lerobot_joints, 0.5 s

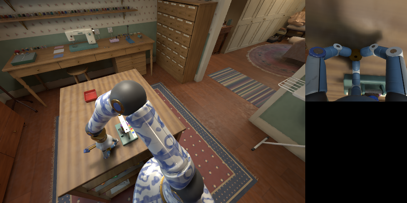R joints -31 37 17 112 -19 35 71, 364 305 4, 0 -1 -100, 98 -17 0, 22, tips 0 -20 132, 16 9 132, -16 9 132. Torso joints 510. Base. Camera 18 129 720, 67 -19 -72, -28 -96 0
{"j1.pos": -31.1, "j2.pos": 36.7, "j3.pos": 17.5, "j4.pos": 111.6, "j5.pos": -19.0, "j6.pos": 34.7, "j7.pos": 71.1, "grip.pos": 15, "thumb_x.pos": 0.0, "thumb_y.pos": -19.7, "thumb_z.pos": 132.3, "index_x.pos": 16.4, "index_y.pos": 8.7, "index_z.pos": 131.7, "middle_x.pos": -15.7, "middle_y.pos": 8.9, "middle_z.pos": 131.9, "t1.pos": 510.2, "forward.pos": 0.0, "left.pos": 0.0, "turn_left.pos": 0.0}

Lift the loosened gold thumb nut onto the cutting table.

{"j1.pos": -31.1, "j2.pos": 36.7, "j3.pos": 17.4, "j4.pos": 111.7, "j5.pos": -19.0, "j6.pos": 34.6, "j7.pos": 71.2, "grip.pos": 24, "thumb_x.pos": 0.0, "thumb_y.pos": -27.5, "thumb_z.pos": 132.7, "index_x.pos": 22.9, "index_y.pos": 12.8, "index_z.pos": 132.2, "middle_x.pos": -22.2, "middle_y.pos": 12.9, "middle_z.pos": 132.3, "t1.pos": 510.2, "forward.pos": -0.1, "left.pos": 0.1, "turn_left.pos": 0.0}
